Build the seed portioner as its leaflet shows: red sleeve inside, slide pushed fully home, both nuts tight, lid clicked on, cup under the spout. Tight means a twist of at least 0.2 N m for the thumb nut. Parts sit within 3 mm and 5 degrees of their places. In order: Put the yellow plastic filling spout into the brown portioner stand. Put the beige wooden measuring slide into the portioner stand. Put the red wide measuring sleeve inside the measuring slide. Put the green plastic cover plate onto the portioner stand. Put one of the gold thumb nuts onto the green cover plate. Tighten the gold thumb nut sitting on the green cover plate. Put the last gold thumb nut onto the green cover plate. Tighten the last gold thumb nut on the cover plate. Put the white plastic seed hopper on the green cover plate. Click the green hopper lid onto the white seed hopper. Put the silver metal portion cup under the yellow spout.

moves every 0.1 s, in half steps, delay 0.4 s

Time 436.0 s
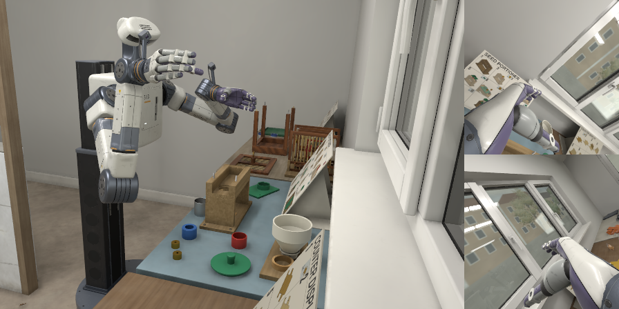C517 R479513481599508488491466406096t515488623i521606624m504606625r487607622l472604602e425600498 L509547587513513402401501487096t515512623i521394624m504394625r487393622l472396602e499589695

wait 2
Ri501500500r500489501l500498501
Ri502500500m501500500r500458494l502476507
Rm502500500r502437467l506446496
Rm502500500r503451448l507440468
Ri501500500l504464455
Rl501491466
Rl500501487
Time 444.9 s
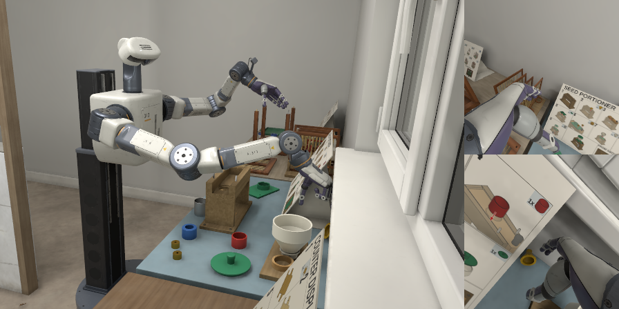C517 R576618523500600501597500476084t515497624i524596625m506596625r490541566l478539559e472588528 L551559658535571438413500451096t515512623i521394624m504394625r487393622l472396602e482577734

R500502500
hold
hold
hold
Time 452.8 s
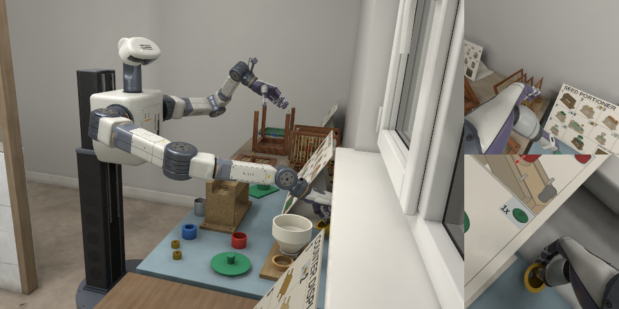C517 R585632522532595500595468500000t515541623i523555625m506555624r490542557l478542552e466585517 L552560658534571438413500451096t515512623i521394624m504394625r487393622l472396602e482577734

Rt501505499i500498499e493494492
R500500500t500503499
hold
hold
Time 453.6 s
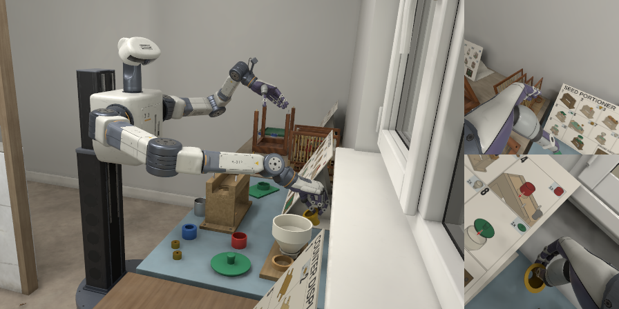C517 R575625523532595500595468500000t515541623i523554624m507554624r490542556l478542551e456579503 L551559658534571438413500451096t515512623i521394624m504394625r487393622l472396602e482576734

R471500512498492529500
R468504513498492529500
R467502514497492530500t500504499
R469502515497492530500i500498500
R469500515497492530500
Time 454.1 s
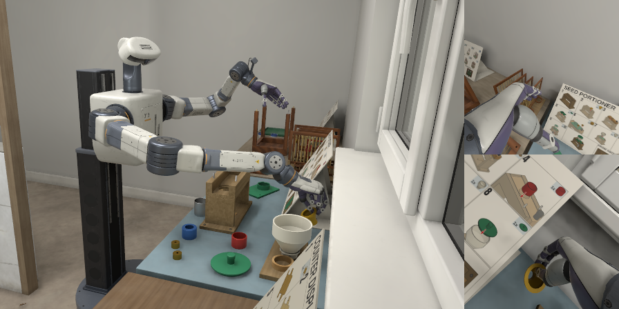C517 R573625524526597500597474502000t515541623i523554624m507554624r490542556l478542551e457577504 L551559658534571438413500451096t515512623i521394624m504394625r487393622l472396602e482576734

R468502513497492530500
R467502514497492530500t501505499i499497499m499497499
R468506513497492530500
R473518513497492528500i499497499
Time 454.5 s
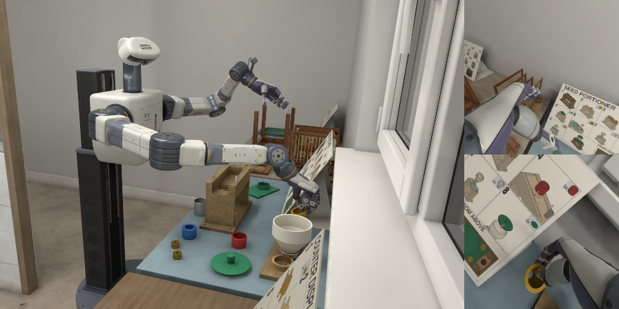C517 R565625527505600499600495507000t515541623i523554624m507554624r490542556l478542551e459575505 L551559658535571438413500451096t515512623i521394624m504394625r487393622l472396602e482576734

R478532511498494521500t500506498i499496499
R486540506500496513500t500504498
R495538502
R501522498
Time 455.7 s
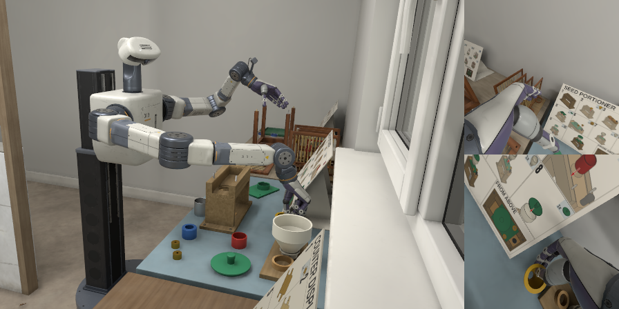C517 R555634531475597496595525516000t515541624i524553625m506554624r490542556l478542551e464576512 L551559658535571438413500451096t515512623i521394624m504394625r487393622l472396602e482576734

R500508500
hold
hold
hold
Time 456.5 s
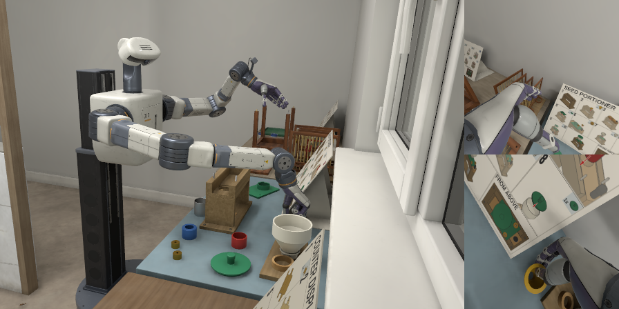C517 R555638531475597496595525516000t515541624i524553625m506554624r490542556l478542551e464577512 L551559658535571438413500451096t515512623i521394624m504394625r487393622l472396602e482577734

Rt500495500i500506500m500506500
Rt500486500i500514500m500513500r500500503l500498503
R500498500r500499504l500499503
Rr500498507l501498505
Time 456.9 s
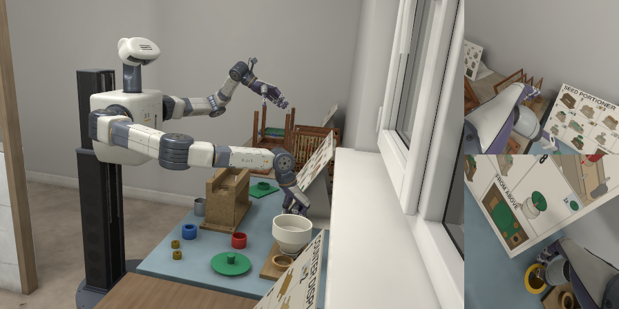C517 R555638531475597496595525516000t515540624i524554625m506555625r490542556l478542551e464577512 L551559658534571438413500451096t515512623i521394624m504394625r487393622l472396602e482577734

Rm501503501l500500503
Rr500501503l500500503
Rr500500502l500500502
Rr500500502
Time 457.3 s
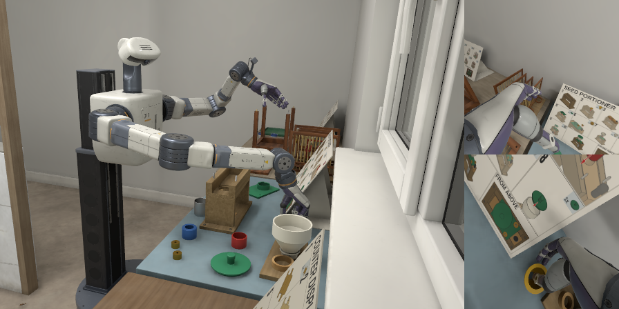C517 R555638531475597496595525516025t515527624i524567625m506567624r490542560l478540554e464577512 L551559658534571438413500451096t515512623i521394624m504394625r487393622l472396602e482577734

hold
Rl501500501
R502500501
Rr500499501
R502498501l500499501
R503494499
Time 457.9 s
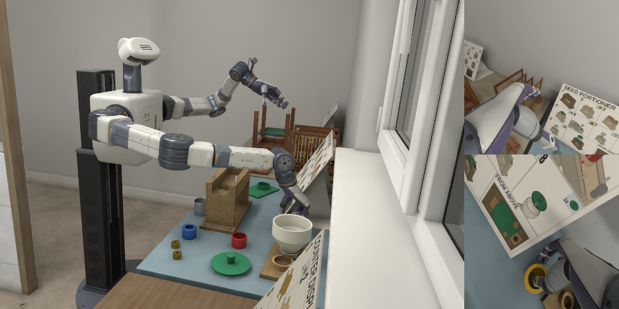C517 R555638531475597496595525516029t515525624i524568625m507569625r490541565l478540558e464577512 L551559658534571438413500451096t515512623i521394624m504394625r487393622l472396602e482577734

R503488499
R502480501
R502474501
R500468500
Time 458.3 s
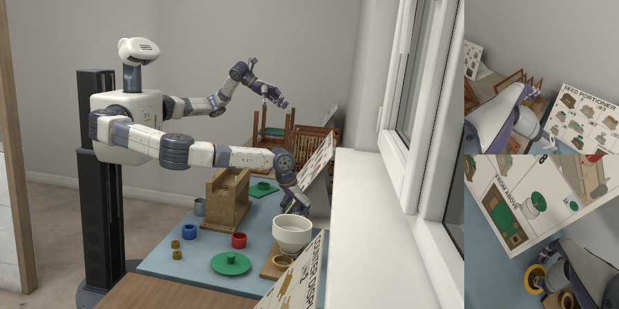C517 R555637531475597496595525516029t515525624i524568625m507569625r490540566l479539560e464577512 L551559658534571438413500451096t515512623i521394624m504394625r487393622l472396602e482577734

R498468499
R497478501
hold
hold
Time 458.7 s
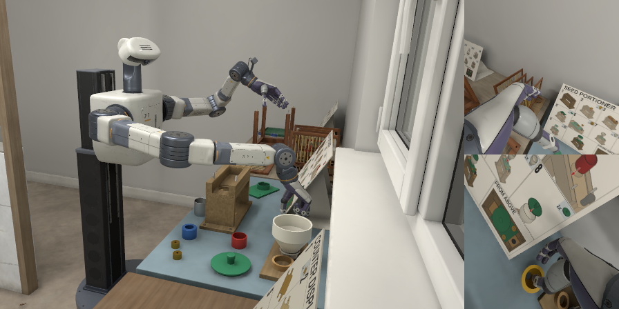C517 R555633531475597496595525516029t515525624i524569625m507569625r490540567l479539560e464575512 L551559658534571438413500451096t515512623i521394624m504394625r487393622l472396602e482577734

hold
R495500497501498494500t500487501i500513501m500513500
R488496498503496486500t500477501i500523501m500523500
R482494495505494482500i500520500
R481494497506494480500
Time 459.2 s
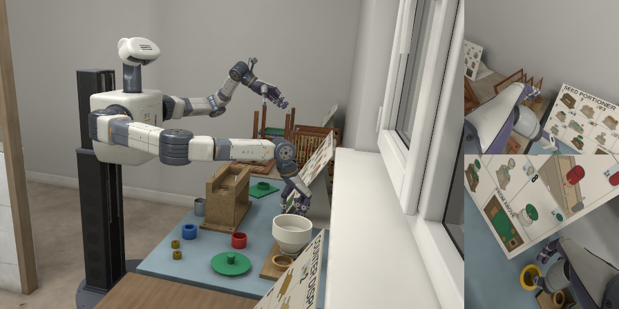C517 R555630531475597496595525516029t515525624i524569625m507569625r490540567l479539560e464573512 L551560658534571438413500451096t515512623i521394624m504394625r487393622l472396602e482577734

R483496498506494480500t500496499
R485494499503494481500
R487496500502494483500e464500469
R488496498503494486500 Le500500500
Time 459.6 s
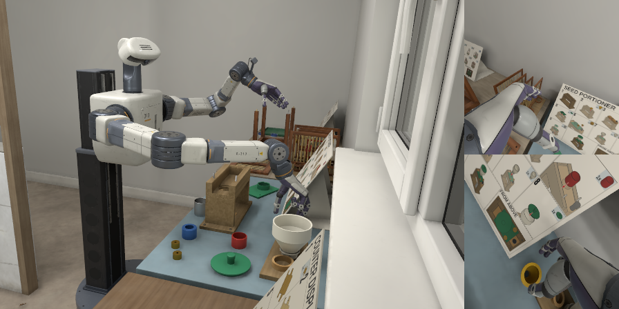C517 R553629530484599497597516519071t515504625i524590626m507591626r490540567l479539560e459574506 L551559658534571438413500451096t515512623i521394624m504394625r487393622l472396602e482577734

R492498498503496490500
hold
hold
hold
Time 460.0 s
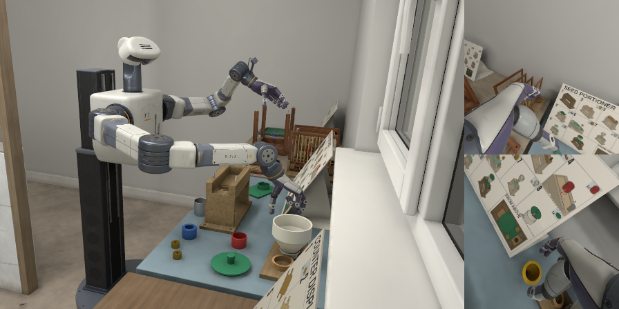C517 R551628530497600499597503523075t515502624i524592625m507592625r490540567l479539560e451575498 L551559658535571438413500451096t515512623i521394624m504394625r487393622l472396602e482576734

hold
hold
hold
R500514500
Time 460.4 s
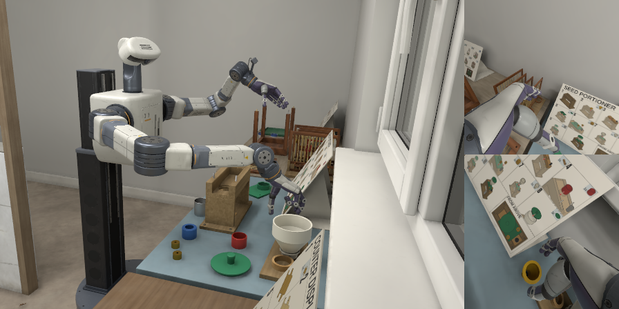C517 R550628530500600500597500525075t515502624i524592625m507592625r490540567l479539560e449576496 L551560658534571438413500451096t515512623i521394624m504394625r487393622l472396602e482577734

R500524500
R500528500
R500520500e502500501
R500512500
R500502500
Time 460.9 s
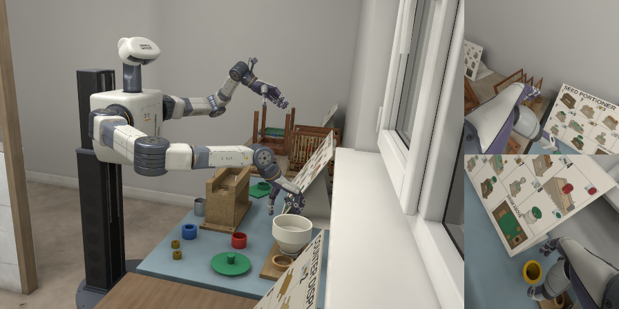C517 R550629530500600500597500525075t515502624i524592625m507592625r490540567l479539560e449576496 L551559658534571438413500451096t515512623i521394624m504394625r487393622l472396602e482577734

hold
hold
hold
R500512500t500506500i500495500m500495500
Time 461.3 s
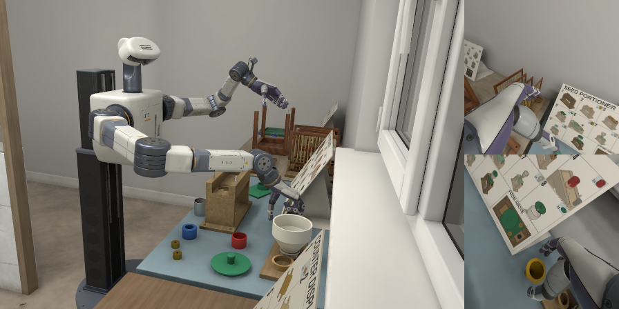C517 R550633530500600500597500525075t515502624i524592625m507592625r490540567l479539560e449577497 L551560658534571438413500451096t515512623i521394624m504394625r487393622l472396602e482577734

R500520500
R500518500t500506500i500495500m500495500
R500508500t500505500i500495500m500495500
Rt500505500i500495500m500495500
Rt500505500i500495500m500495500
R500500500t500504500i500495500m500495500
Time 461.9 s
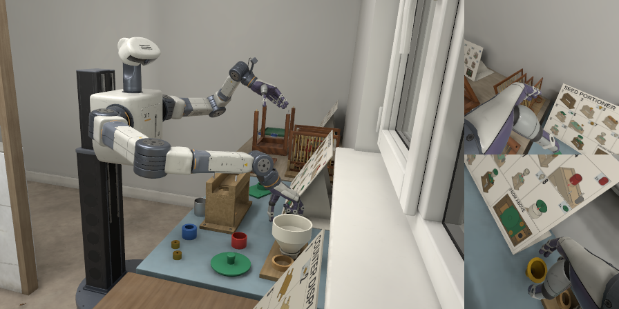C517 R550635530500600500597500525067t515506624i524588625m507588625r490540567l479539560e449578497 L551559658535571438413500451096t515512623i521394624m504394625r487393622l472396602e482577734

Rt500504500i500495500m500495500
Rt500504500i500495500m500495500
Rt500499500i500495500m499500500
Rt500503500i500499500m500499500
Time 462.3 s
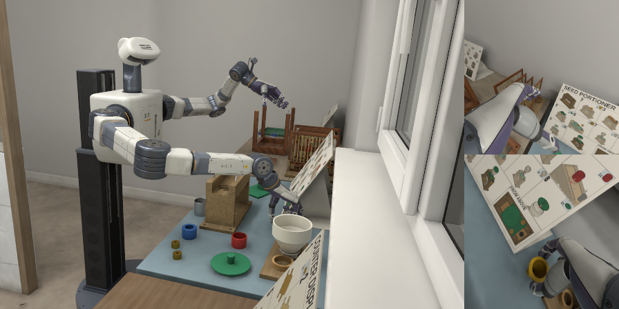C517 R550636530500600500597500525055t515512624i524582625m507582625r490540567l479539560e449579497 L551559658535571438413500451096t515512623i521394624m504394625r487393622l472396602e482577734

Rt501509500i499498500m500496499r500501498l500501498
Rt501516498i499495499m500493498r500500497l501500497
Rt501515498i499493499r500500497l501501497
Rt501515498i500492499m500491498r500500497l501501497
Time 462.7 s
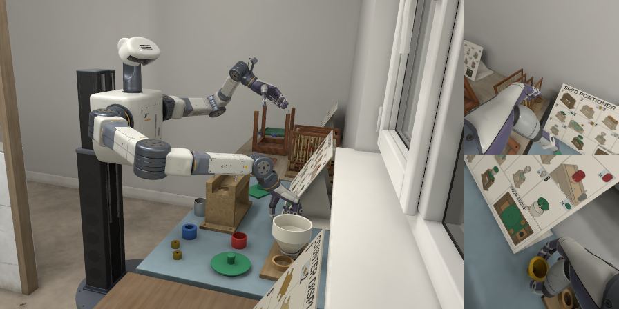C517 R550636530500600500597500525050t515513624i524577626m506578626r490540567l479539560e449579497 L551559658534571438413500451096t515512623i521394624m504394625r487393622l472396602e482577734

R500486500t500513498i500492499m500491499r500500497
R500462500r500500497l500500498
R499428502t500513498r500500497l500500498
R495398502500498500500t501509498i499494499m500494499l500500498
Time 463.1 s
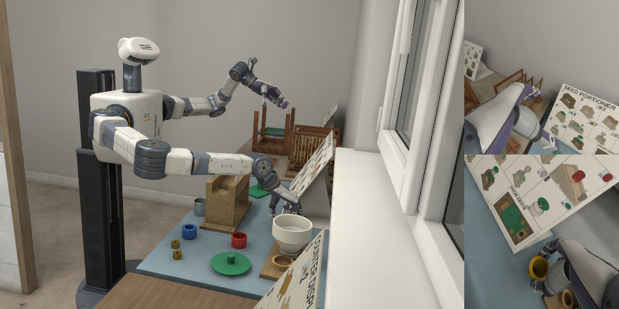C517 R550636530500600500597500525042t515518624i523575625m506576625r490540564l479539557e449579497 L551559658534571438413500451096t515512623i521394624m504394625r487393622l472396602e482577734

R492376502500496500500t500507499i500495500m500494499r500501497l500501498e494446494 Le500500500
R490366502502494501500i500496500m500493499l500501498e495440497
R484364505500488500500t500505499i500496500m500494499e494440499
R473368508500484500500t500506499i500496499m500493498r499501499l500501499
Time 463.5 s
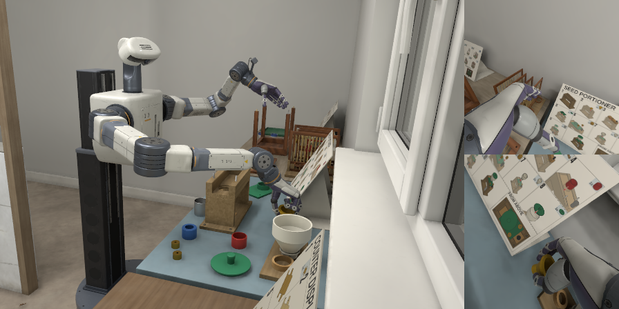C517 R550629530500600500597500525025t516529623i523568624m506569624r490540560l479540554e449576496 L551560658534571438413500451096t515512623i521394624m504394625r487393622l472396602e482577734

R452382517499472502500t500507498i500496499m500493498
R426400524501454503500t500508498m499492498r500501499
R403430532502440501500r500501499
R391462535500434500500t500508498e455502469
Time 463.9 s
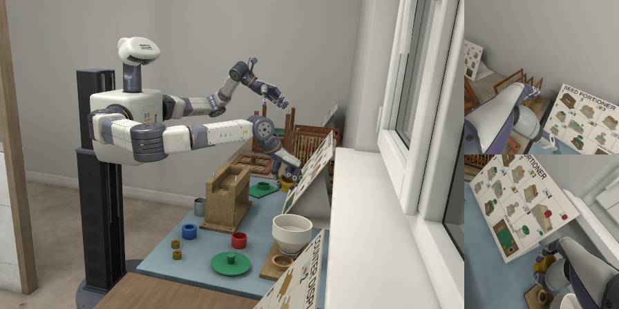C517 R548603530500600500596500529017t516532622i523563624m506566625r490541557l478541552e448565495 L551559658535571438413500451096t515512623i521394624m504394625r487393622l472396602e482577734

R384486538500430500500t500509498m500492497r500501499e453508470
R384498538501428503500
R392522537501432503500
R403554532501440503500
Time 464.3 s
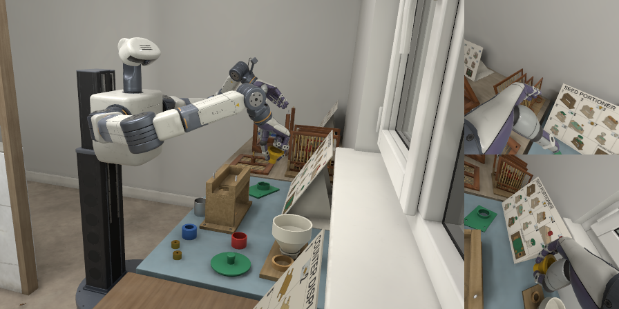C517 R534582535500600500584500555016t516532623i524561624m506565625r490542556l478542551e442559492 L551559658534571438413500451096t515512623i521394624m504394625r487393622l472396602e482577734

R427588522501456503500
R457604513501472503500e474546484
R480600508501486503500e481536490
R494576503
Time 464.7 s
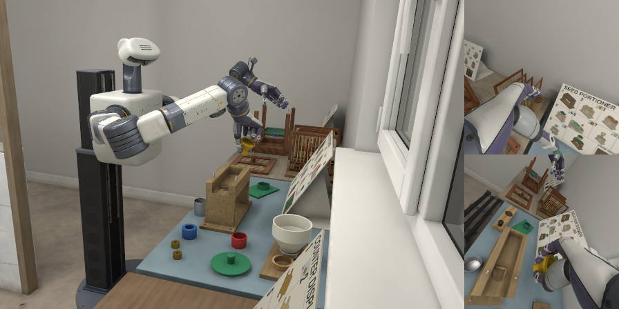C517 R511581543501600500549500587015t516533623i524561624m506565625r490543556l478542551e434562487 L551559658534571438413500451096t515512623i521394624m504394625r487393622l472396602e482577734

R497548501
R500520500
hold
Rt499509498i499497500m500491497
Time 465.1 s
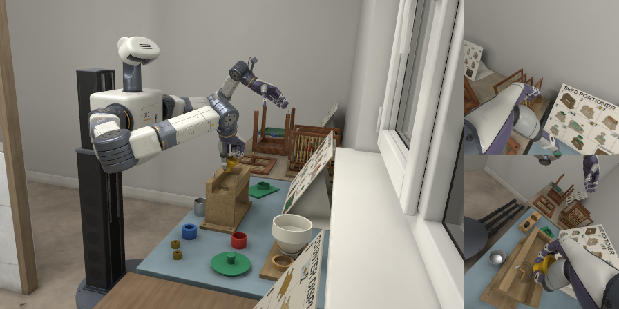C517 R501599546500600500528500596015t516533623i524561624m506565625r490543556l478542551e428570484 L551559658535571438413500451096t515512623i521394624m504394625r487393622l472396602e482576734

hold
hold
hold
hold
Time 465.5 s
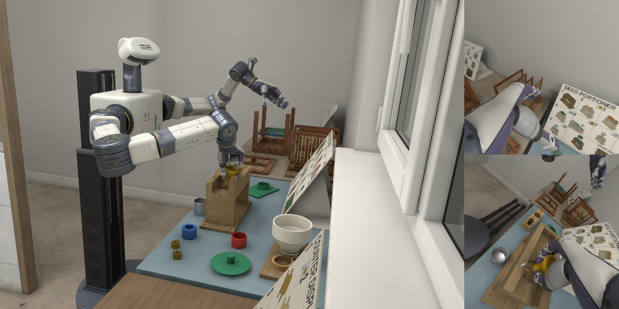C517 R501606546500600500528500596015t516533623i524561624m506565625r490543556l478542551e428573483 L551559658534571438413500451096t515512623i521394624m504394625r487393622l472396602e482577734

R501502514501500489500
R505504528500500479500
R505506537499500472500
R508506540500500470500
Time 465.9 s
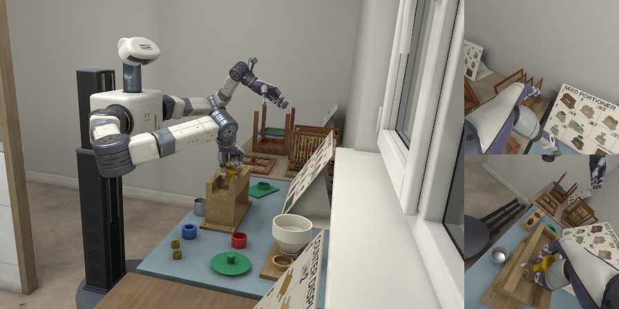C517 R501606546500600500528500596015t515533623i523560625m506565626r490543556l478542551e428573483 L551559658534571438413500451096t515512623i521394624m504394625r487393622l472396602e482577734

R505506541500500470500i500498499m500490495
R506508540499500472500
R504512531499500477500
R504516522500500484500
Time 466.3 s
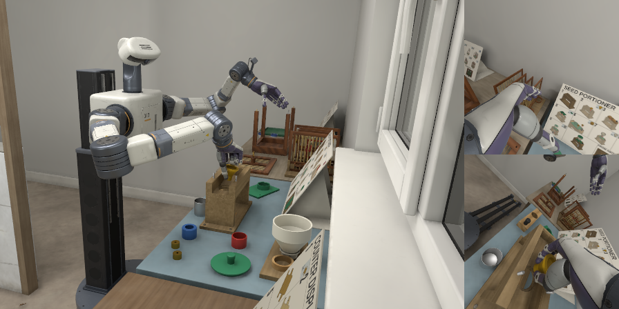C517 R502606552514599499528497596015t515533623i523560625m506565626r490543556l478542551e426574483 L551559658534571438413500451096t515512623i521394624m504394625r487393622l472396602e482577734

R501520512500500491500
R500520504
R500518500
R500514500e498498499
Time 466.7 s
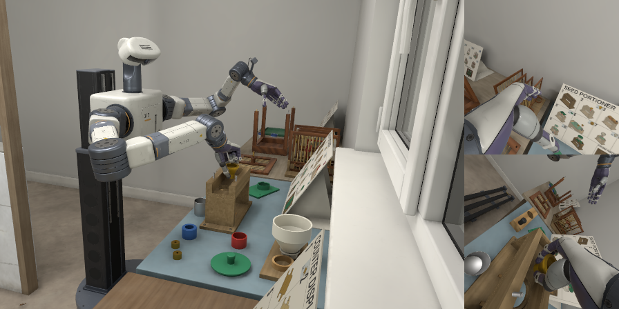C517 R504608559531595499527493596015t515532623i523560624m507565625r490543556l478542551e425576483 L551559658534571438413500451096t515512623i521394624m504394625r487393622l472396602e482577734

hold
hold
R500500500
hold
